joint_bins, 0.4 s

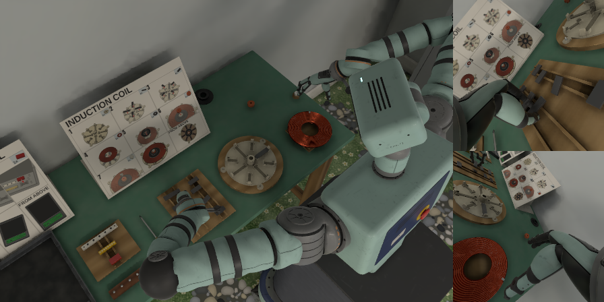R joints 99 95 -103 134 -125 39 -150, 434 -238 911, 0 0 -100, 82 57 0, 81, tips 13 -10 103, 20 89 104, 5 90 105. L joints 75 91 -103 126 29 -38 94, 431 313 786, 1 0 -100, -97 23 -1, 5, tips 13 -26 104, 13 -51 105, 5 -36 59. Torso joints 202. Base. Camera -51 561 1960, 41 -35 -84, -65 -76 0

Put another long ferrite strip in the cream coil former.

123 127 132 127 128 129 127 255 128 128 128 128 128 128 128 128 128 178 116 101 127 173 159 48 0 128 128 128 128 128 128 128 128 128 129 128 128 128
